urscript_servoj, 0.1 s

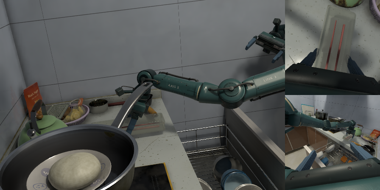R joints 27 0 -19 138 66 -89 145, 315 51 1020, 10 97 -24, 92 0 39, 110. L joints 67 39 -31 40 31 -78 32, 639 565 842, 34 30 -89, 71 -71 3, 85. Torso joints 283. Camera -112 1316 1385, 61 -70 -37, -78 -62 -11
servoj([0.4700, 0.0002, -0.3401, 2.4096, 1.1588, -1.5589, 2.5223]) # right
rq_move(0) # right
servoj([1.1760, 0.6887, -0.5356, 0.7025, 0.5491, -1.3584, 0.5532]) # left
rq_move(59) # left
set_torso([0.283])

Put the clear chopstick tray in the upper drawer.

servoj([0.4729, -0.0007, -0.3396, 2.4097, 1.1591, -1.5603, 2.5250]) # right
servoj([1.1268, 0.7603, -0.5591, 0.9386, 0.6036, -1.4926, 0.6558]) # left
rq_move(94) # left
